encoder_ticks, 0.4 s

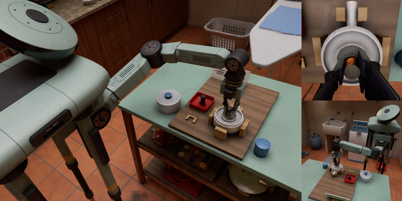R joints 9 108 85 82 73 97 -90, 576 -443 948, 0 0 -100, -4 -100 0, 21. Torso joints 605. Camera -187 -663 1696, 58 49 -66, 57 -81 -10
2145,3276,3012,2981,2876,3156,1024,21,605

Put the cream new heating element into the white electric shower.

2146,3277,3011,2979,2875,3158,1025,32,605
